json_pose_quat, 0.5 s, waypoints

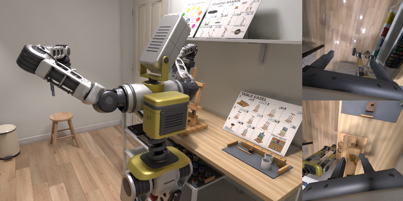R 417 -523 348, 0 21 -98, 40 -90 -19, 44. L 382 315 329, 0 0 -100, 0 -100 0, 110. Base. Camera -727 494 612, 81 -51 -29, -53 -85 3
{"right": {"position": [0.417, -0.523, 0.348], "rotation": [0.105, -0.973, -0.204, -0.023], "gripper": 0.044}, "left": {"position": [0.382, 0.315, 0.329], "rotation": [0.000, 1.000, 0.001, 0.001], "gripper": 0.110}, "base": [0.000, 0.000, 0.000]}

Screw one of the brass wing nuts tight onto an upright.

{"right": {"position": [0.417, -0.524, 0.350], "rotation": [0.095, -0.897, -0.429, -0.046]}}
